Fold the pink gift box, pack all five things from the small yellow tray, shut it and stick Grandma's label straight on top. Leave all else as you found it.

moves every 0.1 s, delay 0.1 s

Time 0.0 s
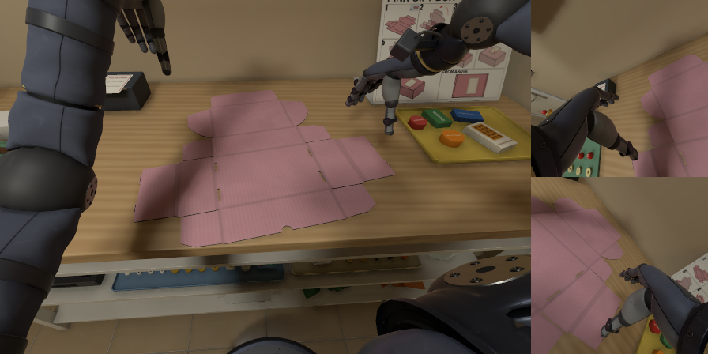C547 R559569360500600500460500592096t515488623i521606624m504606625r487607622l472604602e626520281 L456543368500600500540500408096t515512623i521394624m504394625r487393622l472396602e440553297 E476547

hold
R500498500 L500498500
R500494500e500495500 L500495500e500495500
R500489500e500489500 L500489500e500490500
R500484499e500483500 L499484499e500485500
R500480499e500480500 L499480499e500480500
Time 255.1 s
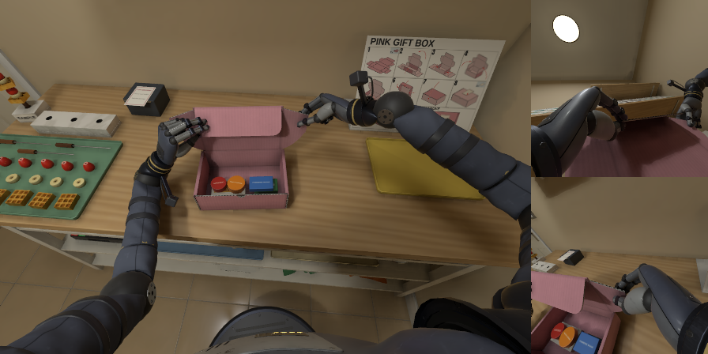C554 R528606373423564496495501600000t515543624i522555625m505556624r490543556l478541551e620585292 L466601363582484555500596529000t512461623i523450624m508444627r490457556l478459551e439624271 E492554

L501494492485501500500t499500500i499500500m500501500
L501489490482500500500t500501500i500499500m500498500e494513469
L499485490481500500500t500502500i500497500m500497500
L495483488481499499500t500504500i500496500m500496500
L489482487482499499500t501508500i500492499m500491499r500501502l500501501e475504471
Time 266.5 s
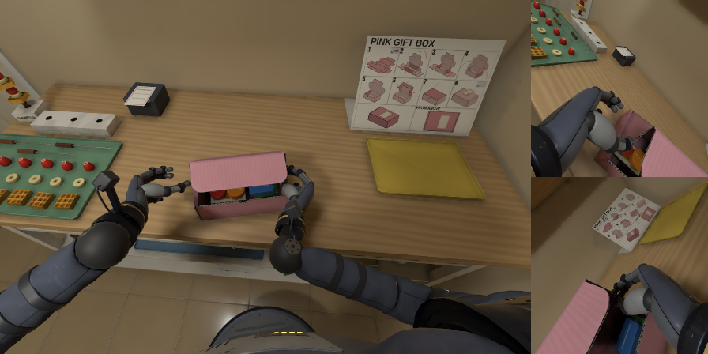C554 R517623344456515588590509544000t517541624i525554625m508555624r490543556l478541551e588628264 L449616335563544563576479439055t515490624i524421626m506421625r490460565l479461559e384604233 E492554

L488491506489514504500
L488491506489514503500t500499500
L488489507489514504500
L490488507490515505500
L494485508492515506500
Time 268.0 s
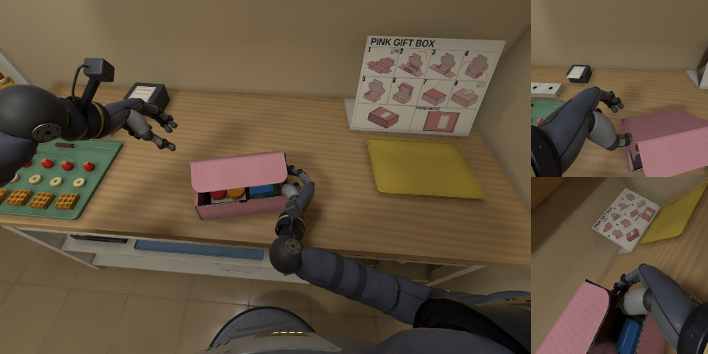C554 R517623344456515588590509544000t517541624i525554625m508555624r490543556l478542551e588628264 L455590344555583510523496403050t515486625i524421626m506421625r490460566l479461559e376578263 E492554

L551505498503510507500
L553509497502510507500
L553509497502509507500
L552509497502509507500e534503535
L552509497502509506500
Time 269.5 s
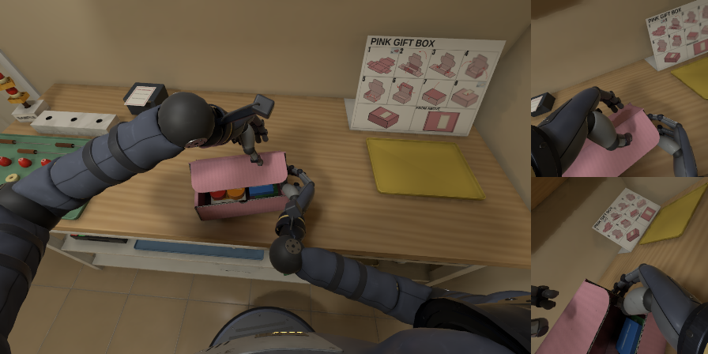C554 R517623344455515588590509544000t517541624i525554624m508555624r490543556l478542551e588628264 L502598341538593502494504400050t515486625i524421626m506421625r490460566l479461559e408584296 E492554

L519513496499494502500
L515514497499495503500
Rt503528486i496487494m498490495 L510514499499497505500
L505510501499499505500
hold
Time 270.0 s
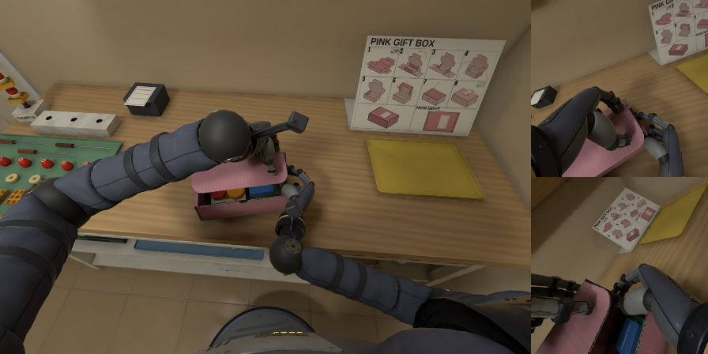C554 R517623344455515588590509544000t517541624i525554624m508555624r490543556l478542551e588628264 L509605340531595503502502400051t515486625i524421626m506419625r490460566l479461559e418587300 E492554

Rt503527487
Lt500499500
Rt503525489i496488495m498491496 Lm500502501
Rt501511496i498495498m499496498 Lm500503501
Rt500499500i500501500m501500500
Rt500498500i500502500m501502500
Rt500498500i501503500m501503500
Rt500497500i501504500m500504500
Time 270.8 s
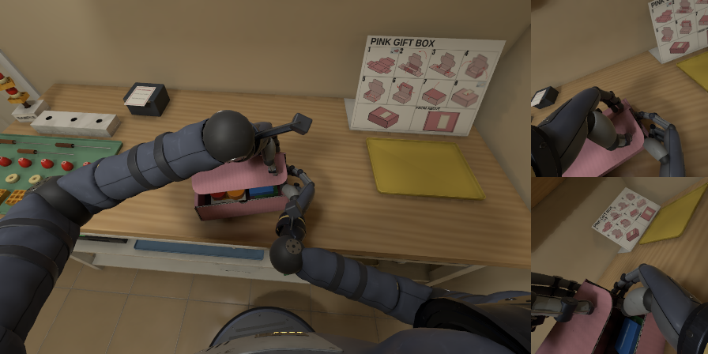C554 R517623344455516588589509544003t516538625i525555625m508557624r490543556l478542550e588628264 L509605340530595503502502400051t515486625i524421626m506420626r490460566l479461559e419587300 E492554

Rt499489500i500510501m500510501r500498502l500500503
Rt499481499i500516500m499518501r500498506l500499504 Lm501502500
Rt499475500i499522501m499522502r500500505l500498508
Rt499476500i499522501m499524501r500499503l500498506 Lm500503499
Ri498517500m499514500r500500502l500497507 Lm500503499
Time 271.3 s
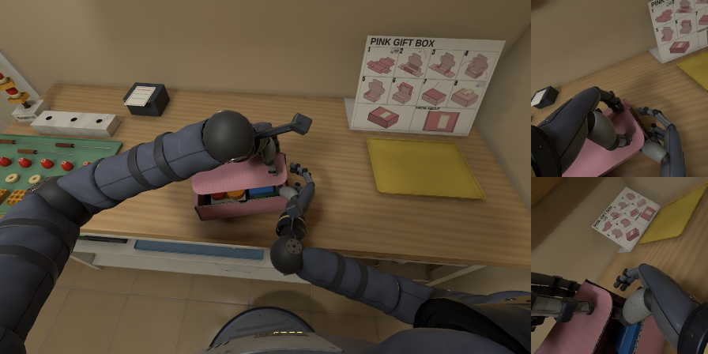C554 R517623344455516588589509544046t515517624i525577626m507579626r490541561l479540556e588627264 L509605340530595503502502400050t515486625i524421626m507420626r490460566l479461559e419587301 E492554

Rr500500502l500499507
Rr500500502l500500507
Rr500500502
Rr500500502
R499502502r500500502l499501502
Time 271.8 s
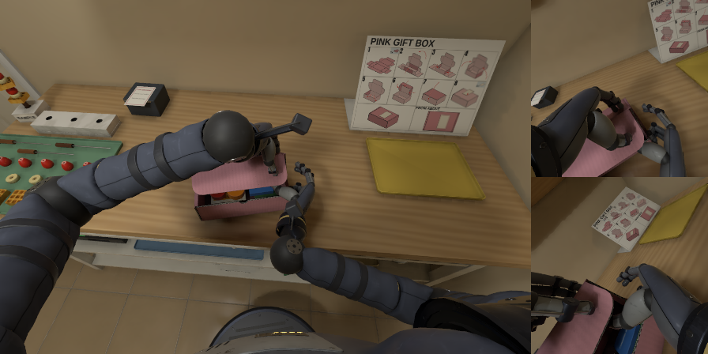C554 R517623344455517588589509544069t515505624i524589625m506589625r490541565l480538562e588627264 L509605340530595502501502400051t515486625i524421626m507420625r490460566l479461559e419587301 E492554

hold
R504500496498496501500l499501501e511497492 Lm499504499
R511496488495490501500e527492482
R516493485493486500500e539485484
R517491487492485498500l501499498
R514492498493486494500l501499497
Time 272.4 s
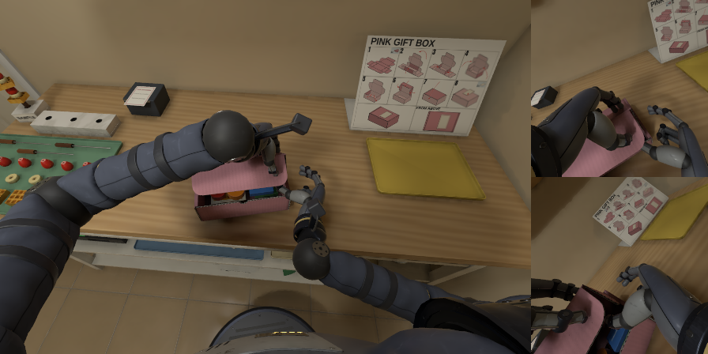C554 R521621338442524578582513556069t515505624i524589625m506589625r490541566l478539563e598624258 L509605340530595502501502400050t515486625i524421626m506421625r490460566l479461559e419587300 E492554

R512494510494487490500 Lm500502500
R511495518494487488500
R511496520494488487500l500501499
R510496520495488487500 Lm500501501
R511496521495488487500e520468524 Lm500500501
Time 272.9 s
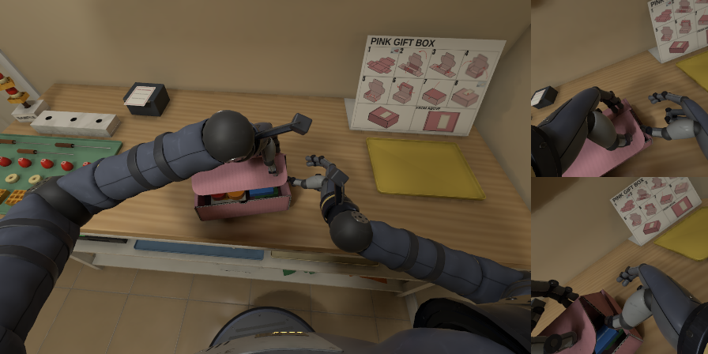C554 R527619344432545559568506573072t514502624i524589625m506589625r490541566l479539560e614610267 L509605340530595502501502400050t515486625i524421626m506422625r490460566l479461559e419587300 E492554

R511496522495488487500t501503500e517468523 Le499497501
R511497523495489487500t501505500e513471520
R510497522495489487500
R510496520494488487500
R510495520494488487500t500499500
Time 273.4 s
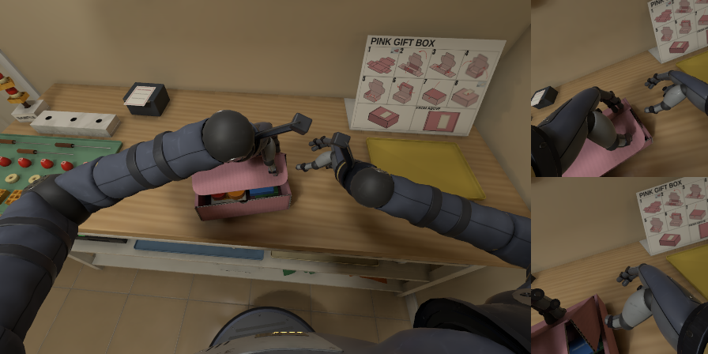C554 R533618355435566538550499586069t515505624i524589625m506589625r490541566l479539560e623594278 L509605340530595502501502400050t515486625i524421626m506421626r490460566l479461559e419586301 E492554

R510495521495489487500 Lm500501499
R509497521495488487500
R509497520495488487500
R506497521495487488500
R502499521496486489500
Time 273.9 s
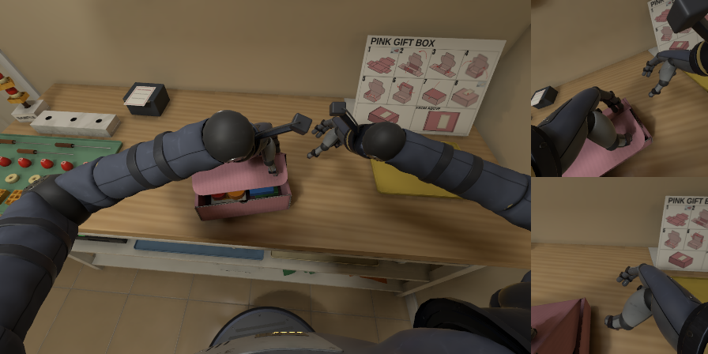C554 R538617365447583517530499596070t515504624i524589625m506589625r490541566l479539560e624584287 L509605340530595502501502400050t515486625i524421626m506421625r490460566l479461559e419586300 E492554

R495501521497485491500 Lm500501500
R487504521498483494500
R481506521500482497500
R477508521501482499500
R476509520501482500500
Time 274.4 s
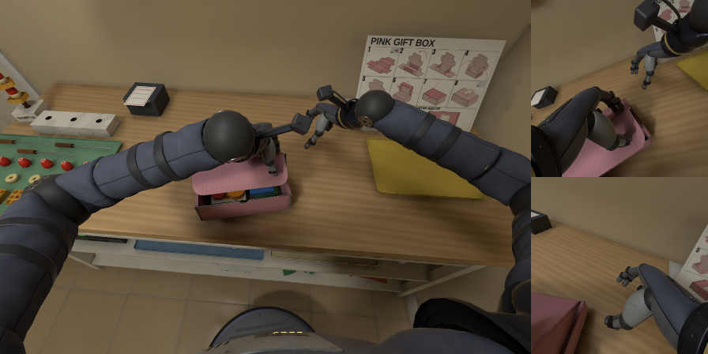C554 R533619376454589499499501600070t515504624i524589625m506589625r490541566l479539560e617582297 L509605340530595502501502400050t515486625i524421626m506421625r490460566l479461559e419586301 E492554

R475509520500482500500
R473510520500483500500
R471511520501484500500e468502523
R471513513501493500500e473503517
R473515504501505500500
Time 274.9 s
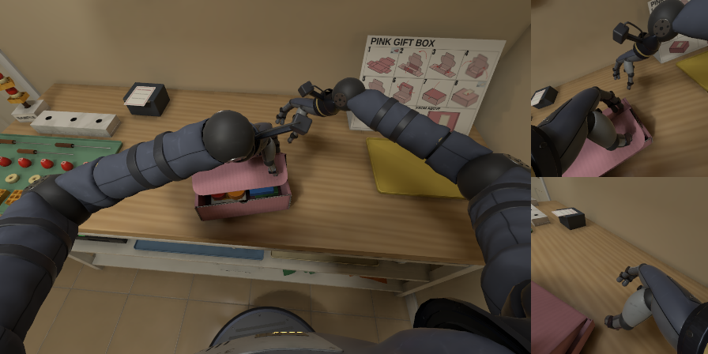C554 R518625386457589485468501595070t515504624i524589625m506589625r490541566l479539560e602584309 L509605340530595502501502400050t515486625i524421626m506421625r490460566l479461559e419586300 E492554

R477517496500512499500
R481516493500513499500
R485514491501510500500
R489514490
R495509493
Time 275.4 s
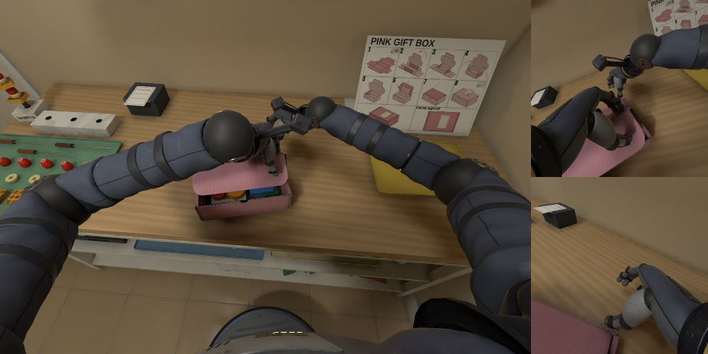C554 R507633384455589493485500599070t515504624i524589625m506589625r490541566l479539560e595589311 L509605340530595502501502400050t515486625i524421626m506421625r490460566l479461559e419586300 E492554

hold
R500502499
Lm500500501
L500501500
L500508504502500505500
L500517509503499511500
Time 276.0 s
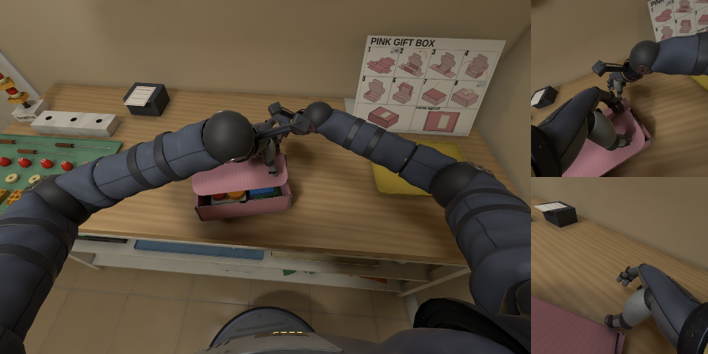C554 R506635383455589493485501599069t515505624i524589625m506589625r490541566l479539560e594591311 L509606340530596502501502400051t515486625i524421626m506421626r490460566l479461559e419586301 E492554

Rt500498500 L500521509507498511500
Rt500497500 L500520505512497507500t499497499m500501499
L499518498517496503500
Rt499497500 L499517493519496500500
Rt499497500 L499520490519497500500t498496500e498516490
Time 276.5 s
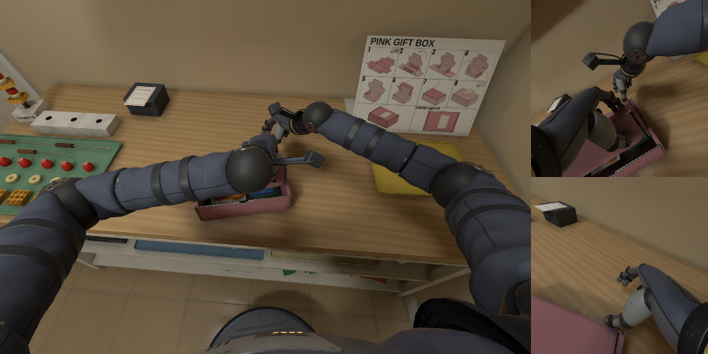C554 R506635383455589493485501599069t516505624i524589625m506589625r490541566l479539560e594591311 L509615342516596523505523403052t516488624i524421626m506421625r490460566l479461559e422589301 E492554

L500522489518497500500e500516490
L500516492513498500500t498495500
Rt499497500
Lt499494500
L499501500
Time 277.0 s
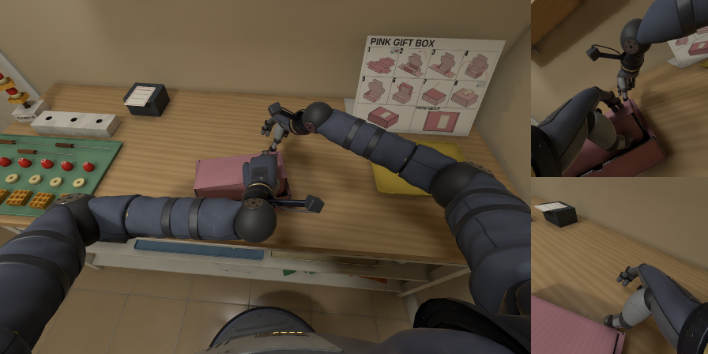C554 R506635383455589493485501599070t515504625i524589625m506589625r490541566l479539560e594591311 L509622339515589544508543410052t515488624i524421626m506421625r490460566l479461559e422595297 E492554

Lt499496500i500498499m500497500
Rt499498499 L499502501t498506501i500490500m500489501r499500500
L499503501499500500500t498513500i500485500m500485500
L499504500498500501500t499514500
L500503498498500501500t499510499
L501503496498501501500t500504500i500499500
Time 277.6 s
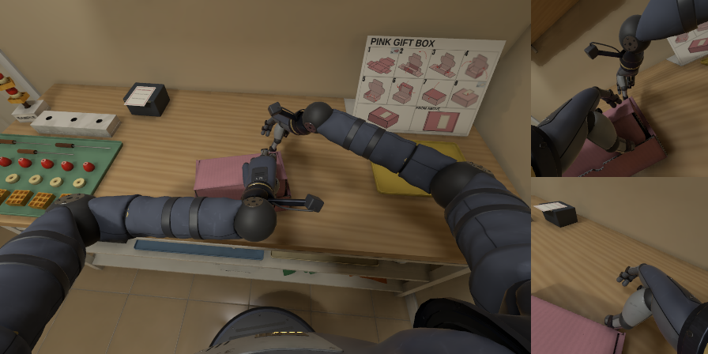C554 R506635383455589493485501599070t515504624i524589625m506589625r490541566l479539560e594591311 L509623339514590542508541409079t514501625i524406626m507406625r489460566l479461559e422595297 E492554

L501504495497501501500t501500500r501500500
L501505494497500502500t502498500
Rt499500500 L501506493496500502500
Rt500501500 L501508493494501503500r500501500
Rt501502500 L501509494493501504500t500499500
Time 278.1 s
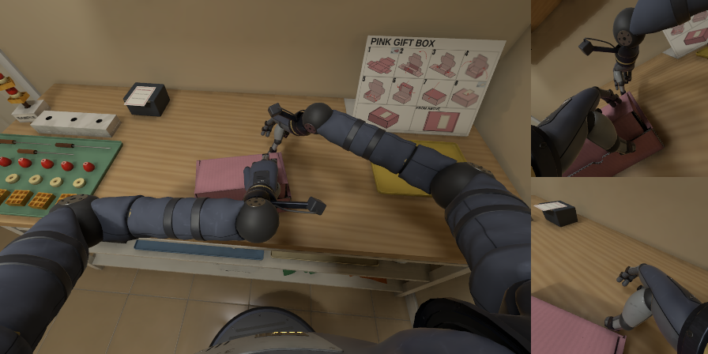C554 R506635383455589493485500599072t514502624i524589625m506589625r490541566l479539560e594591310 L509625336511593535506535406081t515501624i524406626m507406625r490459566l479461560e423596297 E492554

L501509495493501505500
L501510496492501505500
L501509497493500503500m499504501
L500507498494500501500m500505501
L500506498496500500500i500502500m500506501e499499501
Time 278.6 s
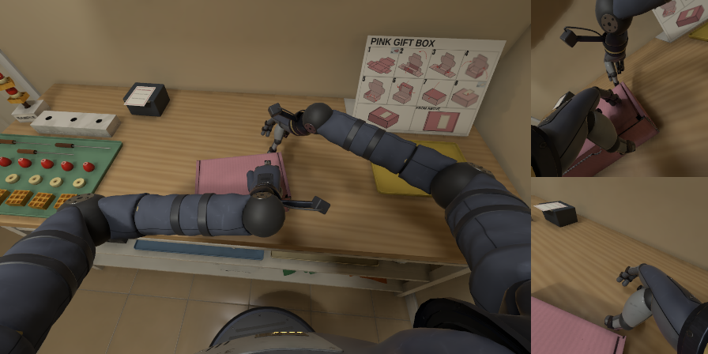C554 R506635383455589493485500599070t515504624i524589625m506589625r490541566l479539560e594591310 L509630333505597524502523403082t515501624i524405625m506402625r490460566l479461560e426596297 E492554

L500505499i500501500m500507501
Lm500508501
Li500499500
Lm500507500
Lm500507500
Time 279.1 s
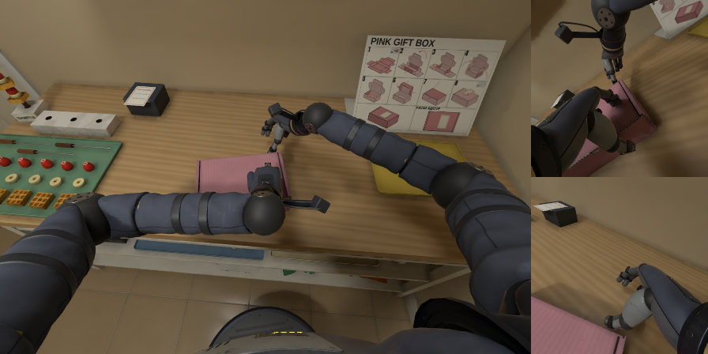C554 R506635383455589493485500599070t515504624i524589625m506589625r490541566l479539560e594591310 L509631333505598522502522402081t515501624i524406626m506405625r490460566l479461560e426596298 E492554

R500499500t500503500i500498500m500498500 Lt500498500i500501500m500505500
R502490502t500511500i500490500m500490500 L497491499t500490500i500510500m500510500
R505477504t500513500i500488500m500488500 L492476499t500488500i500511500m500512500
R511466501502498498500t500513500i500488500m500488500 L481467502500501499500t500488500i500511500m500512500
R516462493506496495500t500511500i500488500m500488500 L469468504500502498500t500494500m500507500e465481497
R520464485509494493500t500509500i500495500m500495500 L458473506500503497500t500492500i500504500m500504500r500499499l500500499e452480489
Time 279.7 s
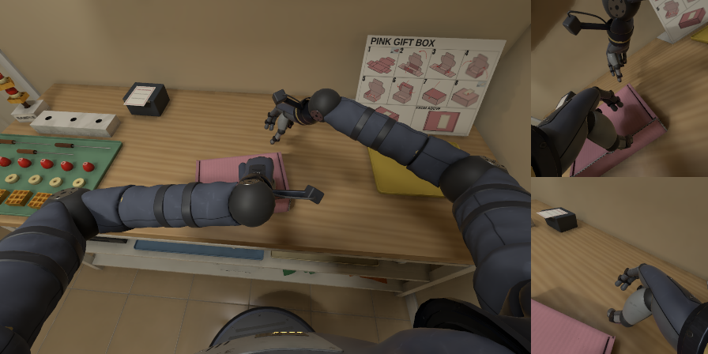C554 R510624384457590494483498599043t515518624i524576625m506576625r490541566l479539560e596587311 L503621333506598521501521402055t515488624i524418626m506419625r490460566l479461560e422593298 E492554

R522469479510493492500t500502500i500495500m500495500 L453478506500504496500t500498500i500504500m500504500r500499500l501500500e446481480
R524472478511492491500t500502500i500497500 L451482507499504496500t500497500i500504500e445481473
R524473478511492491500t500501500 L451482508500504496500t500493499i500505499m500505499r500500499e448480467
R521477480509493492500t500499500i500499500 L452483507500503497500t500501500i500501500m500501500r500501500e452480464
R516481484507494494500t500503499i500498499m500498499 L452483506500503497500t500501500e456477461
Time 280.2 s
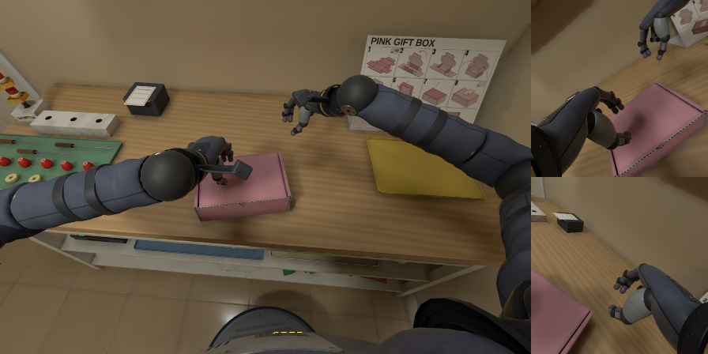C554 R523608373472596509469482593030t515524624i524569625m506569625r490541566l479539560e611578305 L478610337514597520496521402041t515481624i524424625m506425625r490460566l479461559e394582286 E492554

R510488490504496496500t501511498i499494499m500494498r500500497l500500498 L457485507500503497500t500502500i500499500r500500501
Rt499500500i500499500m500499500r500499500l500499500 L465488506500503497500
Rt500504500i500498500m500498500r500500499l500500499 L478492504
R500501501500500500500t499495501i501503500m500503501r500500501l500500501
L499500501500500500500
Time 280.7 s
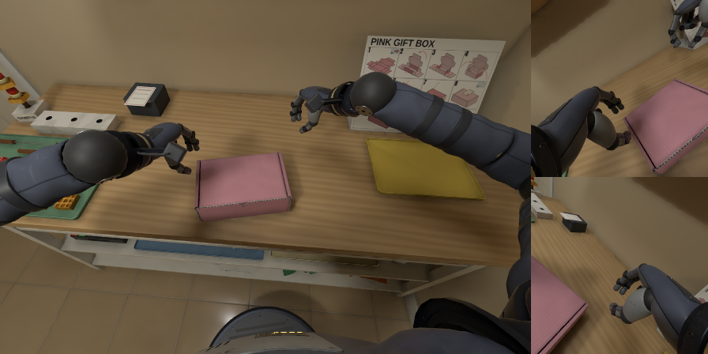C554 R527604370476596513464479591022t515528624i523566625m506566625r490540565l479539559e617574301 L460604340519596519493521403044t515482624i524424625m506424625r490460566l479461560e378573270 E492554

Ri500503501
hold
B501500503
B502500512
B504500523
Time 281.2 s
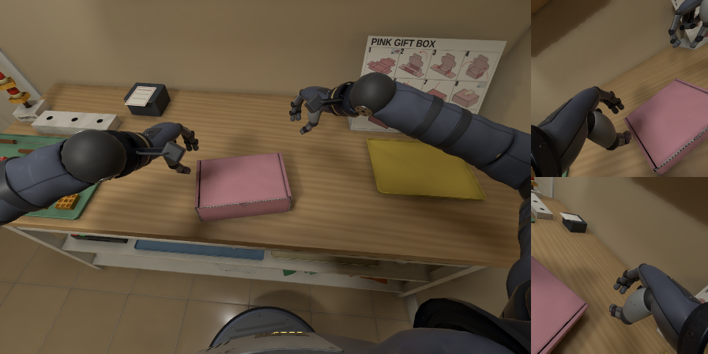C554 R527604370476596513464479591028t515525624i524569626m506568625r490540566l479539560e617575301 L460604340519596519493521403044t515482624i524424625m506424625r490460566l479461560e377573270 E492554

R498500500 L499500500 B506500534
B508500543
B509500552
L499500500 B510501560
R499500500 B512501567
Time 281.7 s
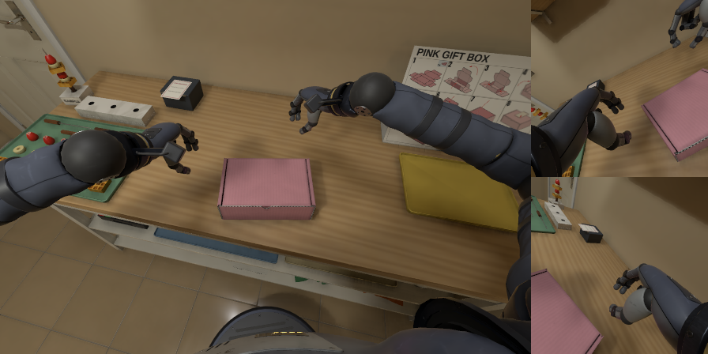C554 R526604370476596513464479591028t515525624i524569626m506568625r490540566l479539560e618575298 L460604340519596519493521402044t515482624i524424625m506424625r490460566l479461560e378573271 E492554

L499500499 B513501571
B514501575
L499500500 B514501578
B514501579
R499499499 B514501579
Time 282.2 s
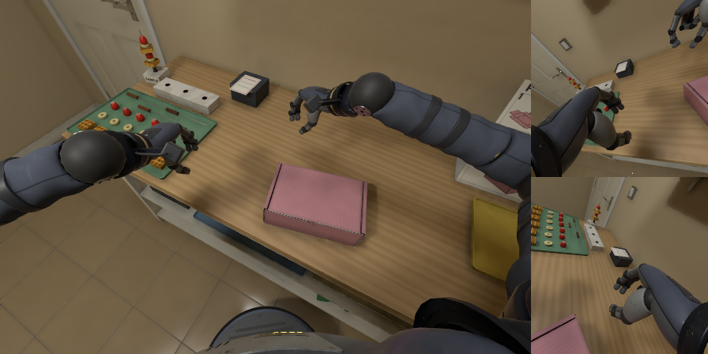C554 R526604370476596513464479591028t515525624i524569626m506568625r490540566l479539560e619575297 L460604340519596519493521402044t515482624i524424625m506424625r490460566l479461560e379573272 E492554

B514501578
B513501574
B512501569
B511501562
R501500499 B510501555
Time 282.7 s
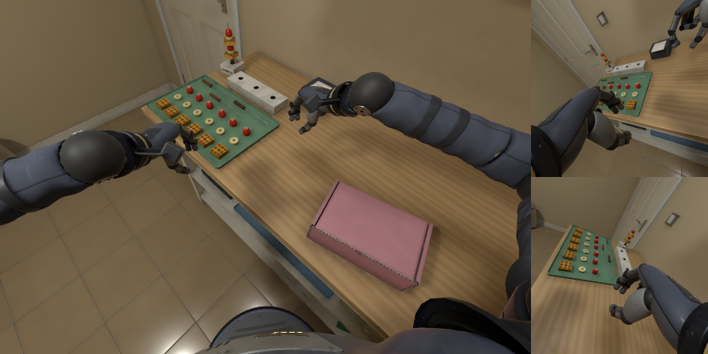C554 R526604370476596513464479591028t515525624i524569626m506568625r490540566l479539560e618575298 L460604340519596519493521402044t515482624i524424625m506424625r490460566l479461560e378573271 E492554

B509501547
R502500500 L501500500 B507501538
B505500528
B503500517
R502499498 L502499499
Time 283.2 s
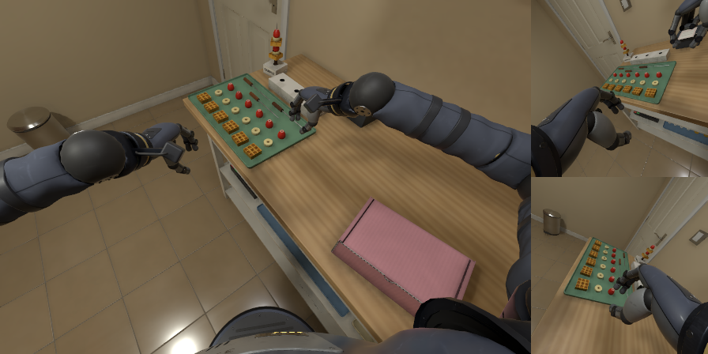C554 R527604370476596513464479591028t515525624i524569626m506568625r490540566l479539560e617575300 L460604340519596519493521402044t515482624i524424625m506424625r490460566l479461560e378573269 E492554

hold
hold
hold
hold
R507500506502505499500
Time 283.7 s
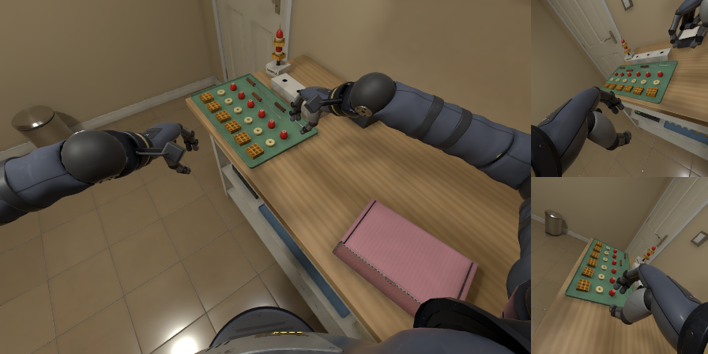C554 R527604370476596513464479591028t515525624i524569626m506568625r490540566l479539560e617575301 L460604340519596519493521403044t515482624i524424625m506424625r490460566l479461560e377573269 E492554

R515501513504510498500
R521501518505513497500
R523501521505514497500
R524501522506516497500
R524502522506517496500
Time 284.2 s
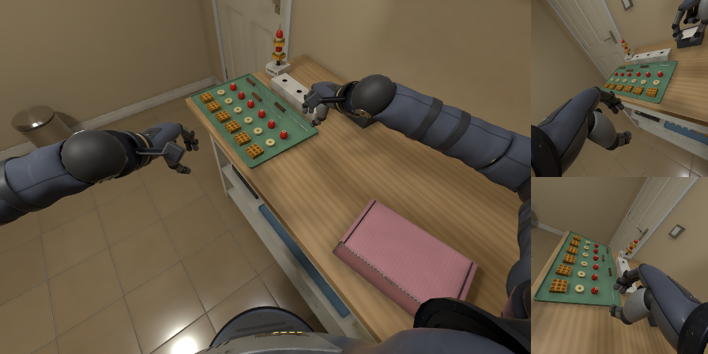C554 R536605379484596524482473595028t515525624i524569626m506568625r490540566l479539560e617576301 L460604340519596519493521403044t515482624i524424625m506424625r490460566l479461560e377573269 E492554

R524502522506516496500
R524502523507516496500
R525502523507516496500
R525502523506517496500e492502507
R524502523506517497500
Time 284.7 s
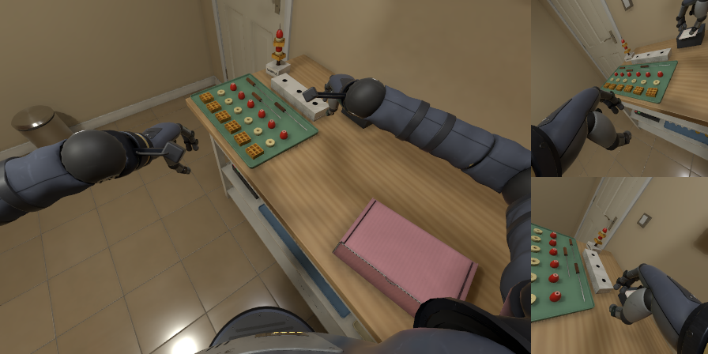C554 R551606392500593538509462592028t515525624i524569626m506568625r490540566l479539560e614579302 L460604340519596519493521403044t515482624i524424625m506424625r490460566l479461560e377573269 E492554

R524502523506516496500
R524502523506516496500
R524502523507517496500
R524502523507517496500
R524502523506516496500
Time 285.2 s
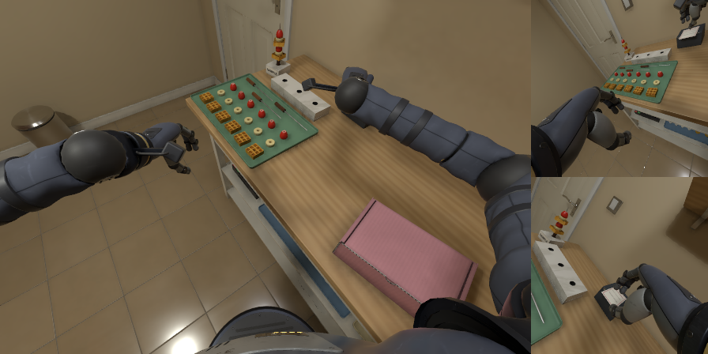C554 R565607405519587545534451580028t515525624i524569626m506568625r490540566l479539560e607581307 L460604340519596519493521403044t515482624i524424625m506424625r490460566l479461560e377573269 E492554

R523502523506515497500
R521502521506514497500
R518502518505513497500
R515501514504511497500e484498510
R509500508
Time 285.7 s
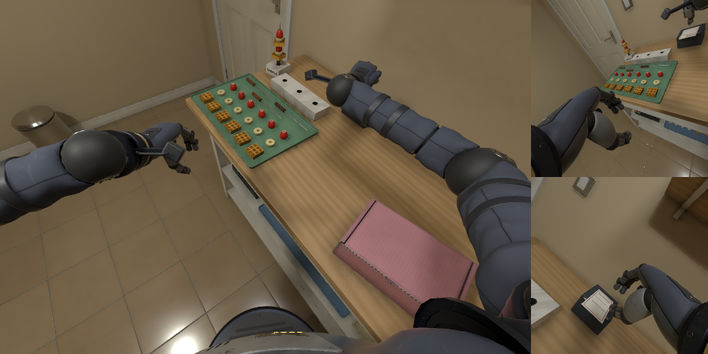C554 R577608416536581546550442564028t515525624i524569626m506568625r490540566l479539560e597584312 L460604340519596519493521403044t515482624i524424625m506424625r490460566l479461560e377573269 E492554

R503499503501502499500
hold
R500500499
hold
hold
R498509498504500497500i500498499
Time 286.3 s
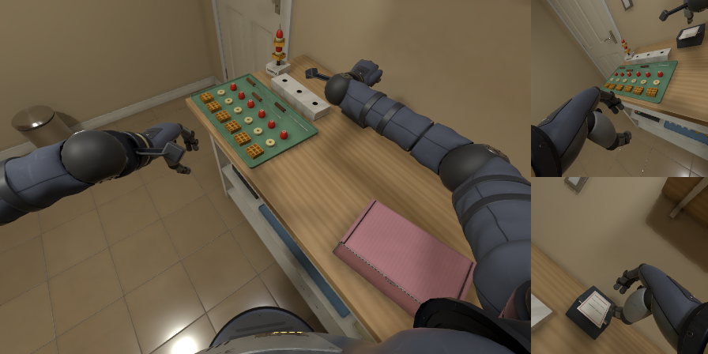C554 R578608417539580546551440561028t515525624i524569626m506568625r490540566l479539560e595583314 L460604340519596519493521403044t515482624i524424625m506424625r490460566l479461560e377573269 E492554

R496519496509500493500t501505499i500496499m500498499l500500499
R493525495511500490500t500502500i500498500m500498500l501500500
R493526495512501490500t501506499i500498499m500498499l500500499
R494528495513501490500t501511498i499495499m500495499r500500497l500500498
R495530496513500489500t500501500i500499500m500500501r499500500l500500501
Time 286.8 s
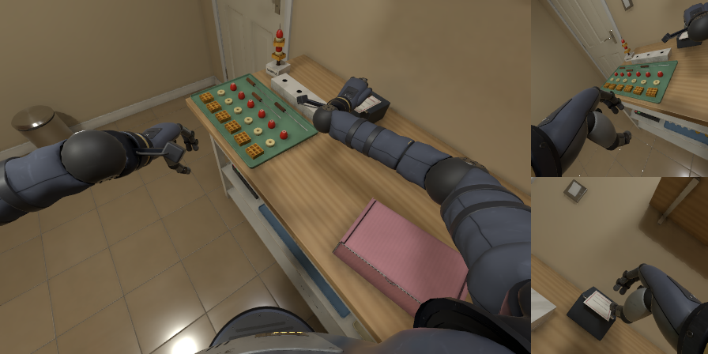C554 R576618416550565558542424549021t515530623i524565625m506566624r490540566l479539559e592590312 L460604340519596519493521402044t515482624i524424625m506424625r490460566l479461560e377573269 E492554

R498530499511500490500t500503499i500498500m500498500r500500499l500500499
R502529503508500493500t499493502i501504501m500503501r500500502l500500501e476511502
R507522507506500495500l500500501
R510513510504500497500
R510506512i500501500
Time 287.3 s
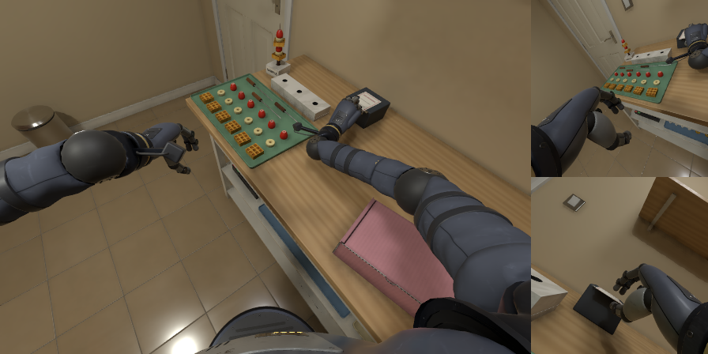C554 R578632417558546567530411535023t515529624i524566625m506566625r490540566l478539559e580597312 L460604340519596519493521403044t515482624i524424625m506424625r490460566l479461560e377573269 E492554

R510502512
R511500512
R509500510
R506500506
hold
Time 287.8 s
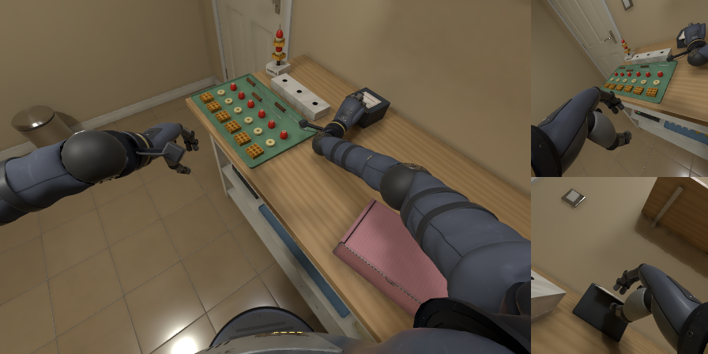C554 R583633423558546567530411535024t515528625i524567625m506567625r490540566l478539560e573597314 L460604340519596519493521403044t515482624i524424625m506424625r490460566l479461560e377573269 E492554

hold
hold
Rt500506500i500496500m500495500
hold
Rt500506500i500495500m500495500
Rt500505500i500495500m500495500
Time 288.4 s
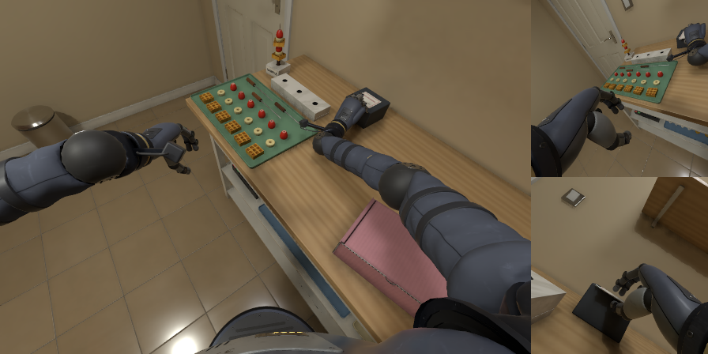C554 R583633424558546567530411535015t515532625i524563625m506562625r490540566l478539560e572597315 L460604340519596519493521403044t515482624i524424625m506424625r490460566l479461560e377573269 E492554

Rt500505500i500495500m500495500
Rt500505500i500495500m500495500
Rt500505500i500495500m500495500
Rt500505500i500495500m500495500
Rt500505500i500495500m500495500
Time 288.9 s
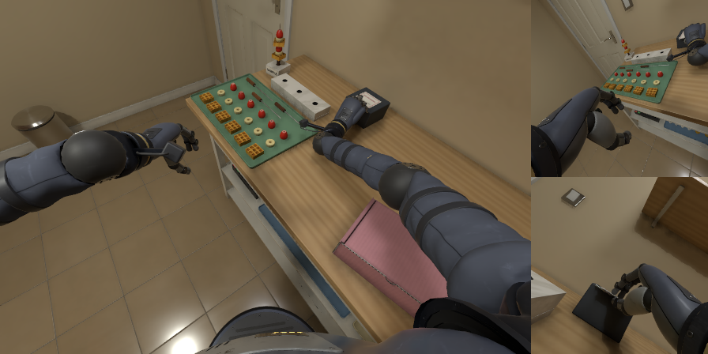C554 R583633424558546567530411535002t515539625i524556626m506555626r490540566l478539560e572597315 L460604340519596519493521403044t515482624i524424625m506424625r490460566l479461560e377573269 E492554

Rt500505498i499498499m500498499
Rt501511496i498496498m500495497r500500498l501500498
Rt502517493i498493496m499492495r500500497l501500497
Rt502517493i498491496m499491495
Rr500500497l501500497
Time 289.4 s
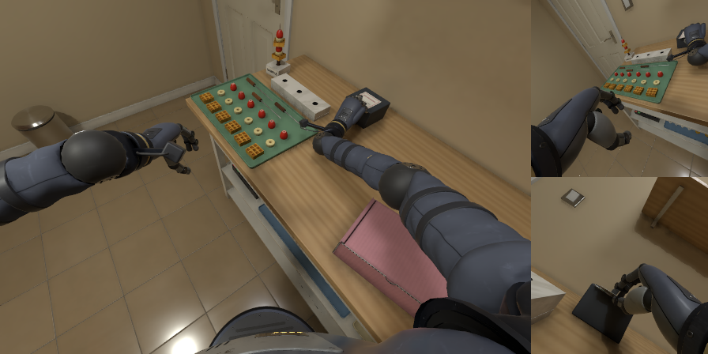C554 R583632424558545568530411534000t515542624i524555625m506555626r490540564l479539558e572597315 L460604340519596519493521403044t515482624i524424625m506424625r490460566l479461560e377573269 E492554

Rt502515494r500500497
Rl500500498
Rr500500497l500500498
R498500499l500500498
R496497498r500501497l500501498
